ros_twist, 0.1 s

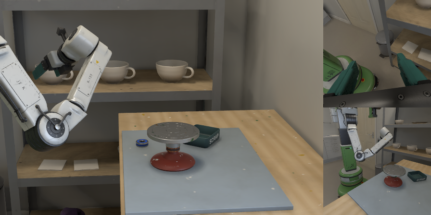R 382 335 204, -73 36 -59, 49 87 -7, 78. Camera 1104 -1184 605, -20 93 -30, 98 21 1

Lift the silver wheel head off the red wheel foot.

twist: {linear: {x: 0.067, y: -0.061, z: -0.072}, angular: {x: -0.20, y: -0.02, z: -0.62}}
gripper: {position: 0.038}
